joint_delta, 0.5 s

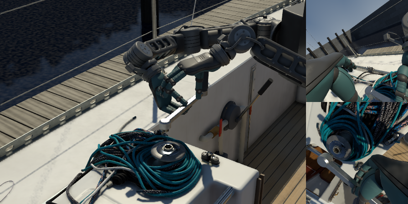R joints 88 28 -74 55 129 -87 105, 641 -61 395, -23 97 -4, 3 -3 -100, 7, tips 15 37 122, 21 60 125, 4 59 124, -13 57 121. L joints 94 19 -68 76 57 -65 41, 696 -15 475, 29 -19 -94, -89 31 -34, 96, tips 15 12 123, 21 -106 124, 4 -106 125, -13 -107 122. Torso joints 270. Base. Camera 1470 837 1056, -55 -69 -47, -78 63 -2

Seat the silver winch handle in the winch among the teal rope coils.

R500502500502500501502493t504543472i498469483m501485492r501494498 L501499499500499499501500 B500501502
